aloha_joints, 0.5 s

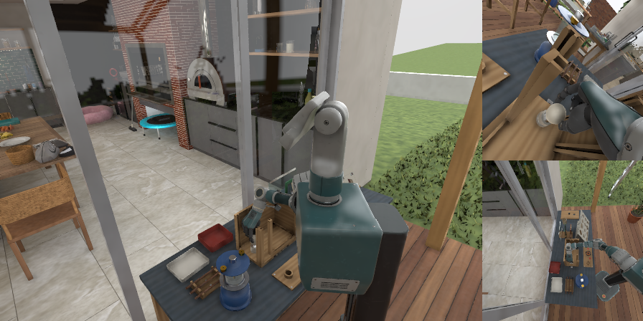R joints -21 42 33 74 85 -83 -97, 286 -498 862, 2 2 -100, 56 83 3, 16, tips 1 25 125, 30 67 125, 6 45 70, -10 42 62, -21 40 56. Torso joints 858. Base. Camera 160 576 1803, 14 -89 -43, -99 -13 -5
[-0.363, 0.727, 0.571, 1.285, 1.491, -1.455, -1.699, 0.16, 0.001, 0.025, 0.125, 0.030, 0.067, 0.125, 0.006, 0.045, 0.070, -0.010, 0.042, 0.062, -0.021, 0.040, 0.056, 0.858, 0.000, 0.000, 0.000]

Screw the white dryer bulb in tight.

[-0.364, 0.727, 0.571, 1.285, 1.489, -1.454, -1.700, 0.08, 0.019, 0.037, 0.121, 0.018, 0.055, 0.121, 0.006, 0.045, 0.069, -0.010, 0.042, 0.061, -0.022, 0.040, 0.056, 0.858, 0.000, 0.000, 0.000]
